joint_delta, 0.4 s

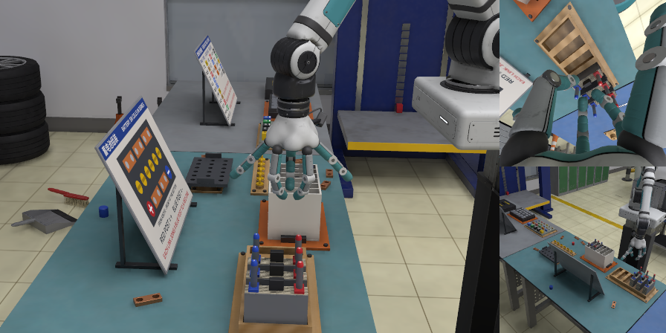R joints -29 29 112 0 39 -56, 490 239 228, 0 0 -100, 9 100 0, 30, tips 0 -23 147, 113 -37 129, 14 19 146, -14 19 146, -111 -36 131. Torso joints 815. Base. Camera 616 1363 684, -4 -94 -34, -100 4 1

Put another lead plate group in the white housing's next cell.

R502496505501498497499t500500500i500500500m499500500r500499500l497499497 B529551500
